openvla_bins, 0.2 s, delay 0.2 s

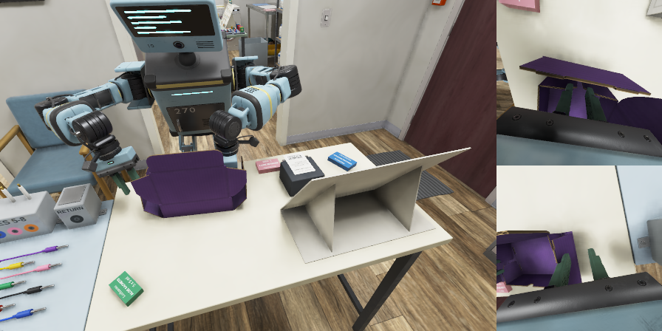R -354 70 755, 29 83 47, -95 31 4, 33. L -58 50 817, 3 78 62, 12 61 -78, 24. Base. Camera 618, -2 -78 -62

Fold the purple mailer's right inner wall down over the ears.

139 128 128 110 130 126 112 128 128 128 128 128 128 58 128 128 128
